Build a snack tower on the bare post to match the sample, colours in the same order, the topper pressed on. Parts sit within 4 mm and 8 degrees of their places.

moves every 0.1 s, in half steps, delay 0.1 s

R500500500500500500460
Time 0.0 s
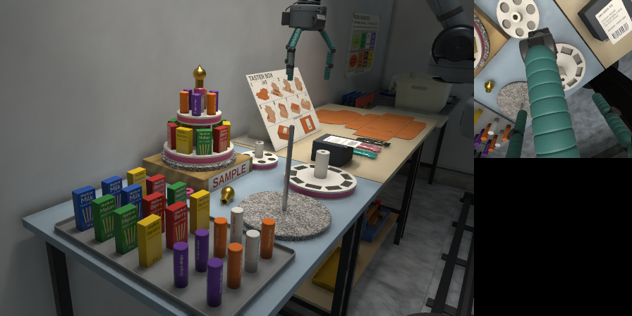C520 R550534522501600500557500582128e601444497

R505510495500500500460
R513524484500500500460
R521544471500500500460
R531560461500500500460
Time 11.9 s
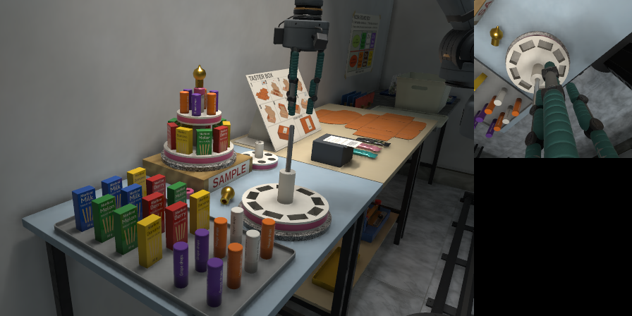C520 R541545470500600500558500582042e594445466

R528540594
R530540595
R529540592500502500500
R529540592
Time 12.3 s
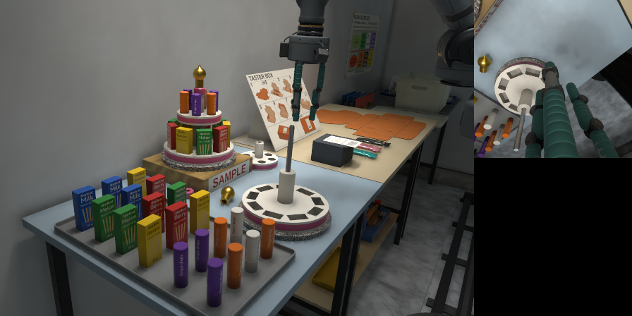C520 R547554491500600500558500581042e594446478

R529538592
R529538592502502500500
R526536586
R521530567
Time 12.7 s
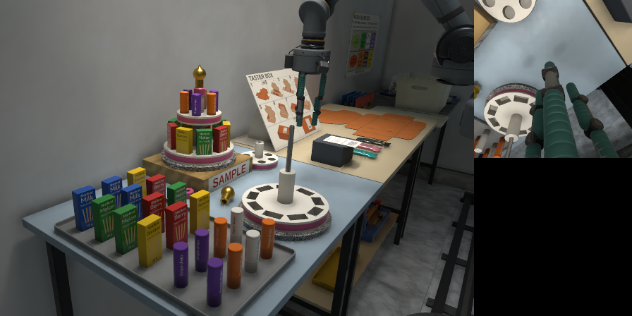C520 R554563511500600499559500581042e593449492

R514520545
R506508521
R501502506
hold
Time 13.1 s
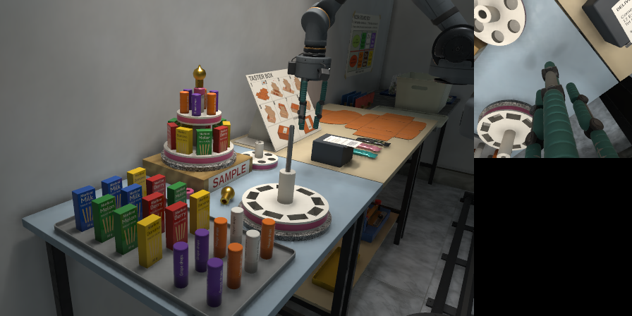C520 R557567522500600499559500580042e592451500

R500500500
hold
B500504500
B500511500
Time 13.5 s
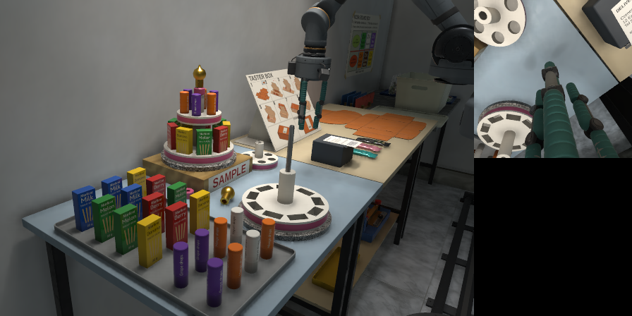C520 R557567522500600500559500580042e592451500

B500519500
B500527500
B500535500
B500542500
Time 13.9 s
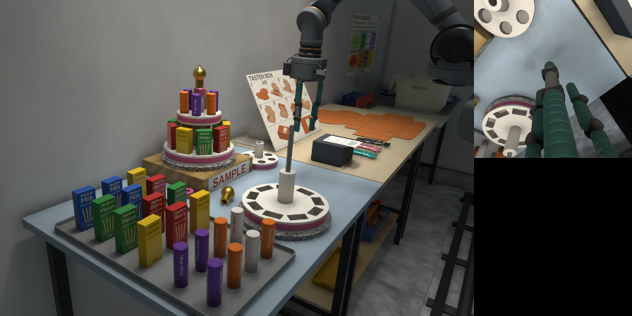C520 R552567514500600500559500580042e588451494

B500548500
B500552500
B500557500
B500562500
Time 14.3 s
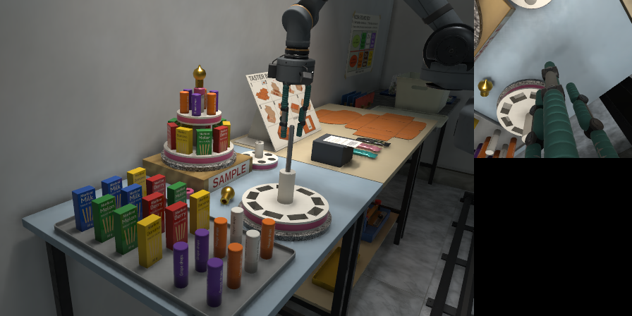C520 R539567496500600500559500580042e576451477

B500565500
B500567500
B500570500
B500571500
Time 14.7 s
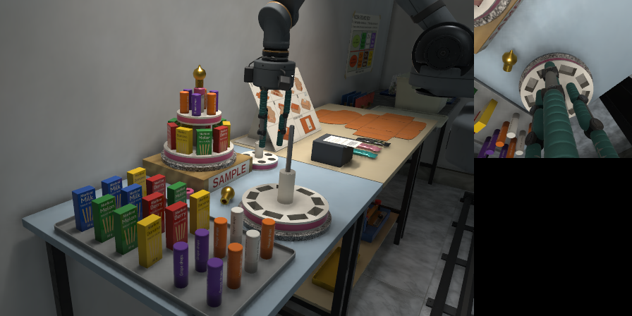C520 R523567472500600500559500580042e560451454

B501570500
B501569500
B499566500
B499565500
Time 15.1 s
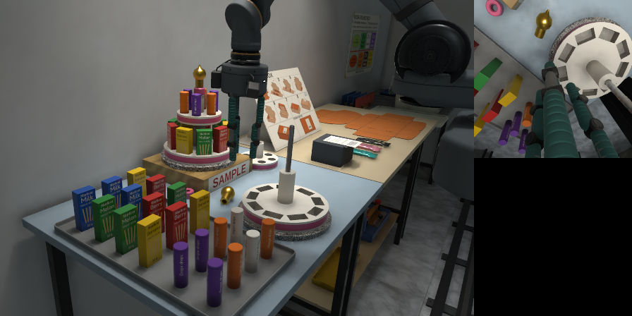C520 R505568447500600500559500580042e542451428

B501561500
B501557500
B500551500
B500545499
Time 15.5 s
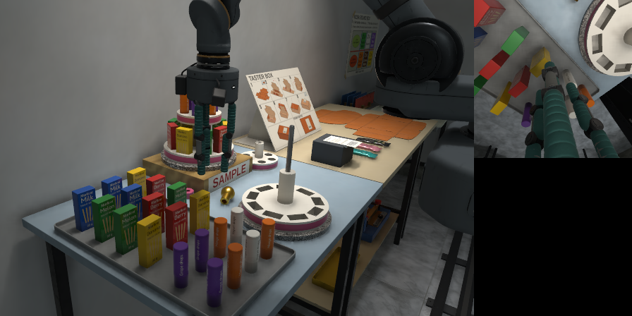C520 R489568426500600500559500580042e527451406

B500539500
B500532500
B500525500
B500517500
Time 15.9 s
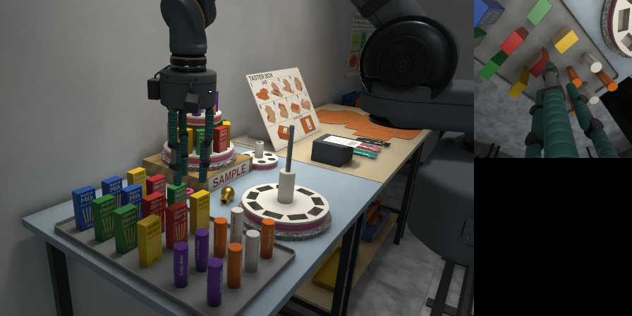C520 R480567412500600500559500580042e516451392

B500509500
hold
hold
hold
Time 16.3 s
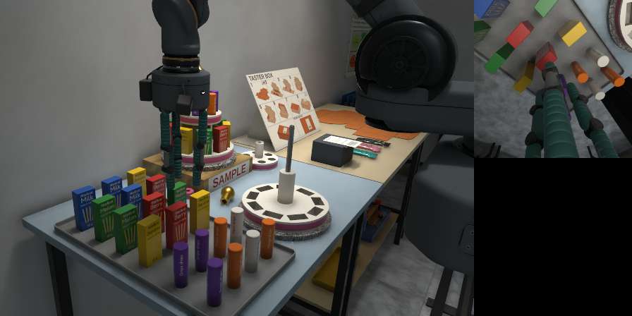C520 R479567410500600500559500580042e514451388

hold
hold
R506508521
R513516545500502500500
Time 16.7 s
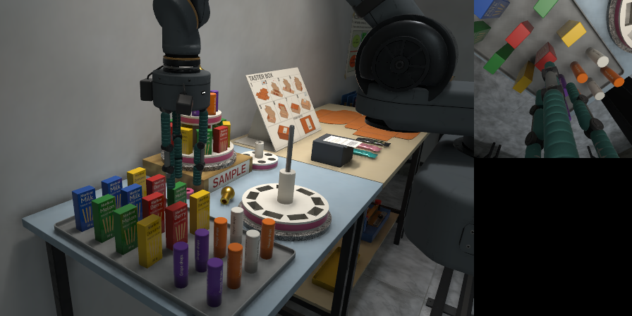C520 R479568410500600500559500580042e514451388

R521526569
R523532577500502500500
R516536558
R507534528
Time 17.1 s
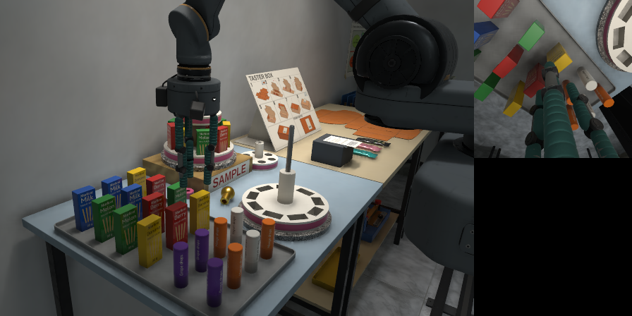C520 R483574424500600500561500579042e514455398

R503520509
hold
R502500500
hold
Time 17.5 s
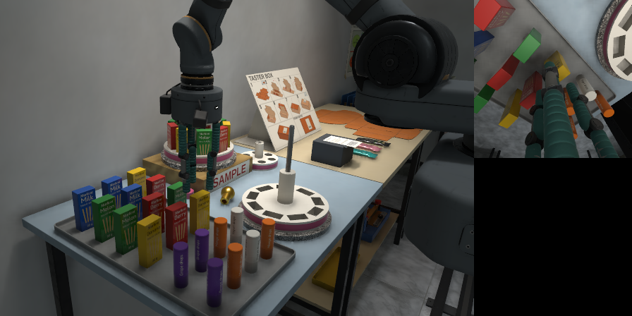C520 R484577426500600500561500579042e513458402

hold
R498500498
R498500498
hold
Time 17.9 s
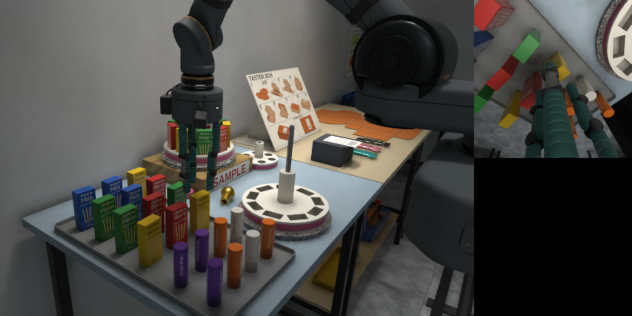C520 R484577426500600500561500579042e513458402

hold
R503512496
R505526495500500498500
R505534497
R500536500
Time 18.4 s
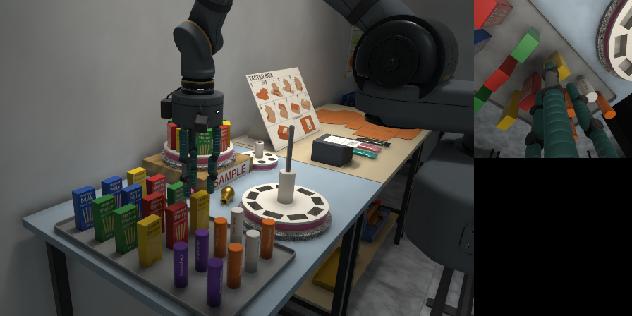C520 R484580426501600500561500580042e512460402

R500532500
R500526500
R500514500
hold
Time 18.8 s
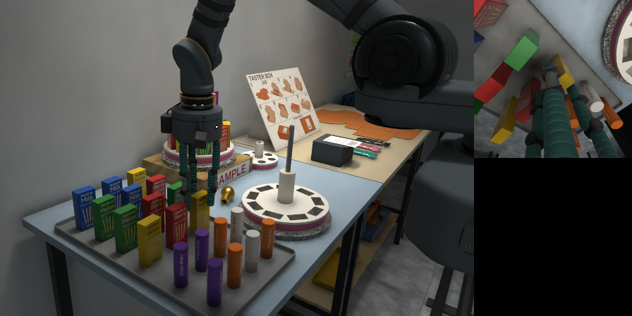C520 R484587426501600500561499580042e509464404

hold
R500500500500502500481
R500500500
R500500500500500500500
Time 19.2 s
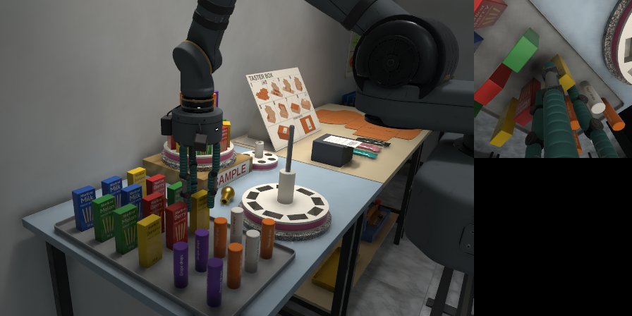C520 R484588425501600500561499579040e509465404

hold
hold
hold
hold
R500500500500500500496
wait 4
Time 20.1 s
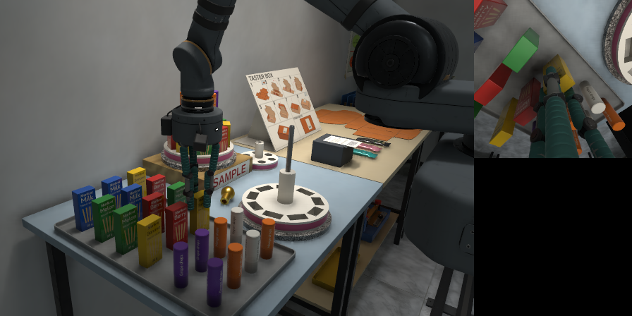C520 R484588425501600500561499579026e509465404

hold
hold
R502500502
hold
R502500502
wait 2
R500476500
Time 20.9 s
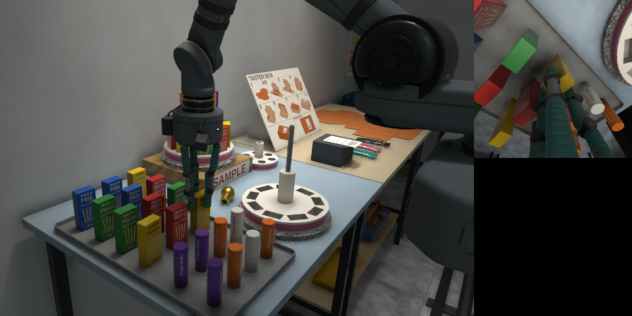C520 R485588426501600500561499579026e509465405

R500450500
R506426499500498500500
R514410500500496500500
R532410504498490498500
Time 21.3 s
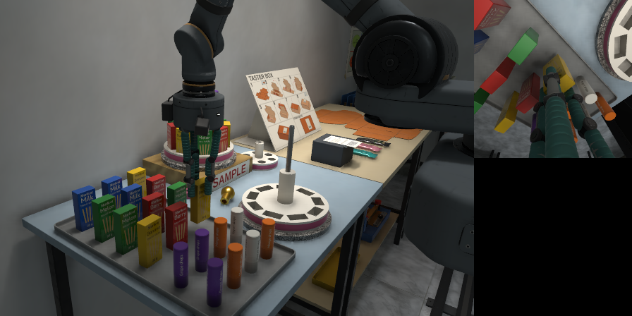C520 R485578426500600501561499580026e513458402

R556420508498484498500
R577442511498480498500
R593464512498476498500
R603482514498472498500
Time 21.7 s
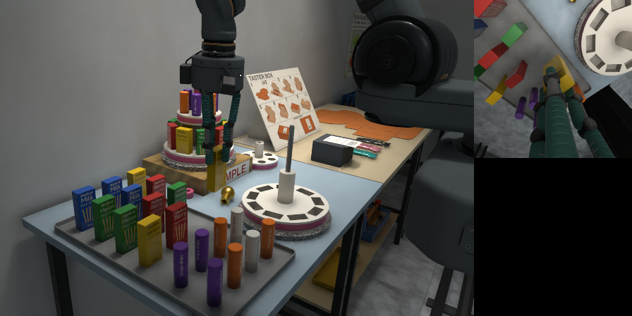C520 R496561427500600501552499586026e527446397

R605492514500472498500
R605498514500472498500
R605498516498472498500
R604498522498472498500
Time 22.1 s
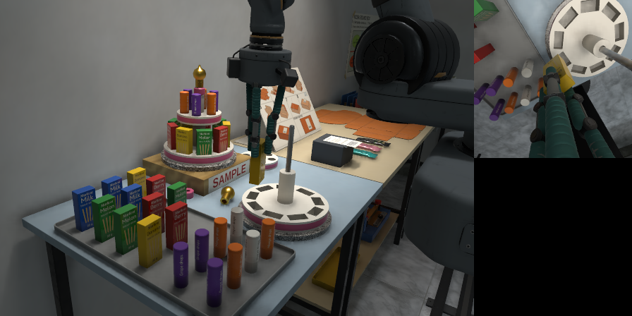C520 R518558430500600501532499595026e542440398

R600498530500472498500
R596496541500470498500
R589498550499470496500
R574512564501472496500
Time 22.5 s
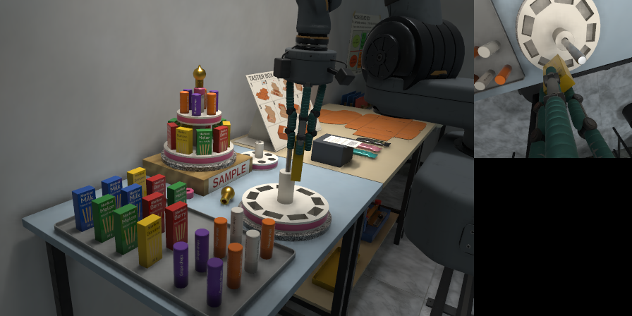C520 R540557436499600501511499599026e555437402

R559532567500476498500
R540560550500482500500
R521580530502490500500
R508572512
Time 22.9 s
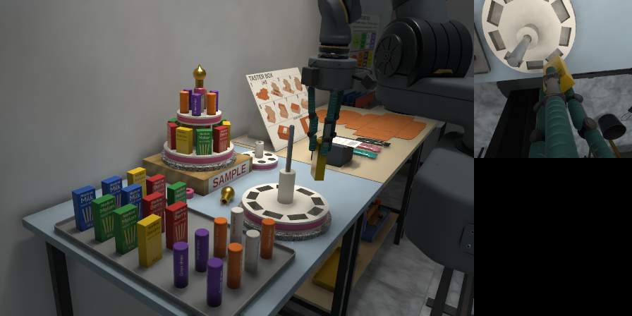C520 R554564449500600499492501600026e561441418

R502548500
R500524498
hold
hold
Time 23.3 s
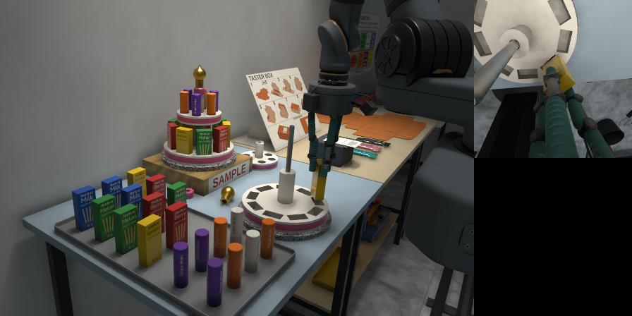C520 R555576450500600500491500600026e560447429

hold
R498500498
R501502496
R501504492500502500500
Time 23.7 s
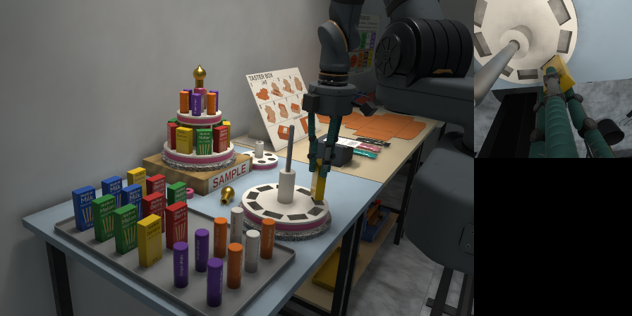C520 R555576450500600500491500600026e559447429

R502506490500504500500
R501506492
R501508496498502500500
R500512498
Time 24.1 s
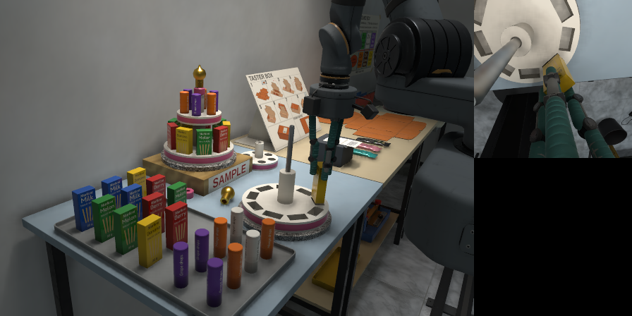C520 R555577448500600500493500600026e559448429

R500512500
R500510500
R500510500
R500512502502498500500
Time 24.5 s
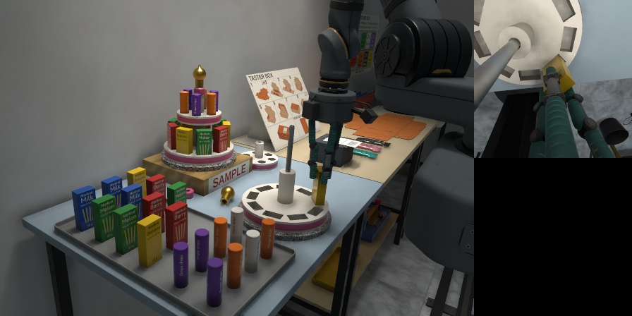C520 R555580448500600500493501600026e559449431

R500512502
R500510502500496500500
R501510504500494500500
R501510504500494500510
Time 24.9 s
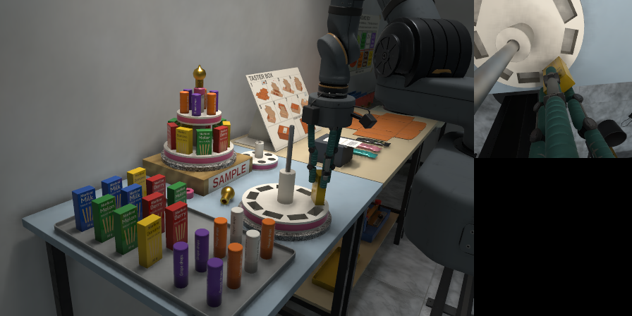C520 R555583449500600500491500600026e558451433

R499506504500496500509
hold
hold
hold
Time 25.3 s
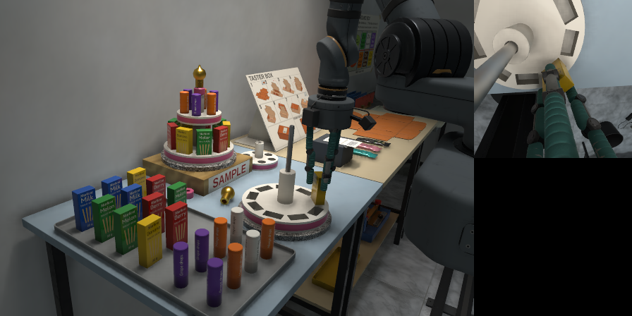C520 R555584449500600500488500599035e558453435

hold
R500478498
R497456493500502500507
R486442475500506500500
R474440453500510500500
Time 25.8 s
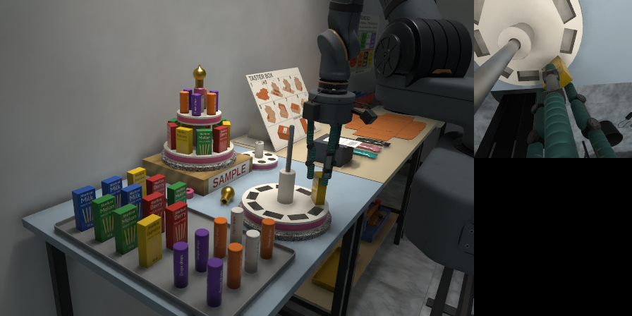C520 R555579449500600500489500599035e559449430

R461460430500514500500e472468416
R452488416498518500500e454486427
R437504420498520500500e442498439
R424506434498522500500e437506442
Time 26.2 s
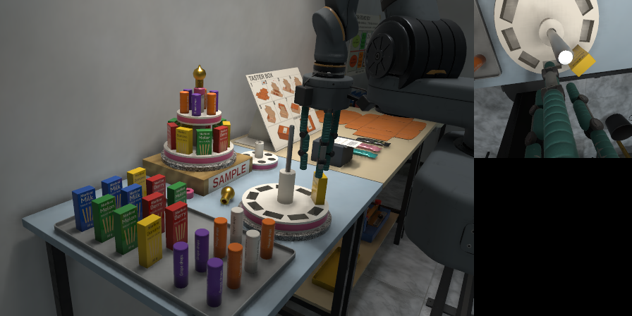C520 R547570435500600500499500600042e553442413

R413506450498524500500e434512446
R406504469500524500500e435518452
R400504491500522500500e436524469
R397504507500520500500e439526487
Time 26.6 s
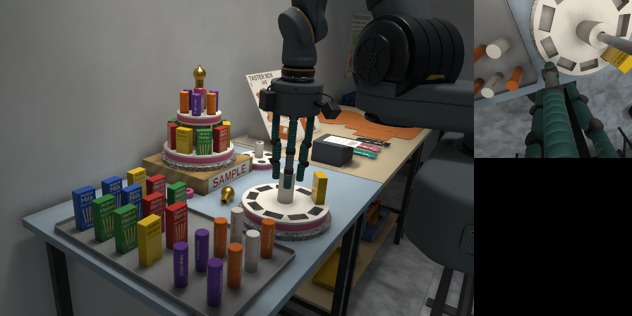C520 R529572424501600500517500599042e539444402

R400504517500518502500
R399504521500518502500
R401502521500518502500
R399502521500518502500
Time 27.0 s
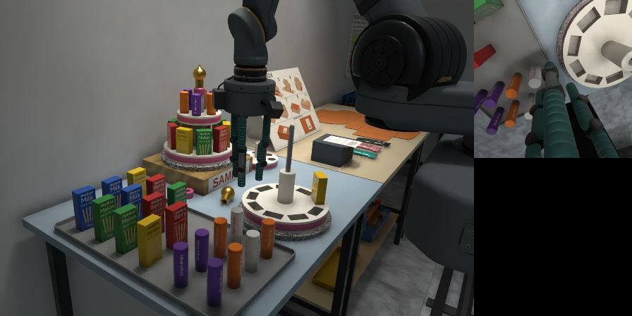C520 R507572427502600500531500595042e526450400

R399502521500518502500
R401504521502518502500
R403504524501518504500
R409506521501516504500
